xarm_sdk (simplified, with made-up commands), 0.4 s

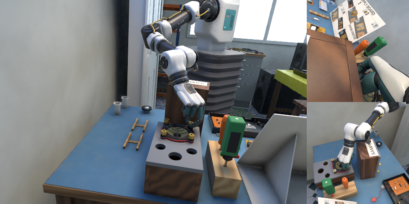R 423 -570 136, 1 0 -100, 100 9 1, 8, tips 15 35 124, 24 58 125, 6 58 124, -10 43 56, -22 42 51. Base. Camera 878 -1057 456, -76 54 -36, 55 83 7
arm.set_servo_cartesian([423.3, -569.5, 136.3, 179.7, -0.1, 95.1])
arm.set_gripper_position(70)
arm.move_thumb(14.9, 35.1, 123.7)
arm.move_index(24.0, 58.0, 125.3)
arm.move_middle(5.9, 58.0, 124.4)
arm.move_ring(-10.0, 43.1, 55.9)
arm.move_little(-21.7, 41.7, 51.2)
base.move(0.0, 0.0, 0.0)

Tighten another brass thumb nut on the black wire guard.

arm.set_servo_cartesian([423.2, -570.1, 136.4, 179.7, 0.0, 95.2])
arm.set_gripper_position(99)
arm.move_thumb(14.8, 32.3, 123.6)
arm.move_index(23.5, 61.1, 125.0)
arm.move_middle(5.8, 60.9, 124.5)
arm.move_ring(-10.1, 43.4, 55.7)
arm.move_little(-21.2, 41.3, 51.6)
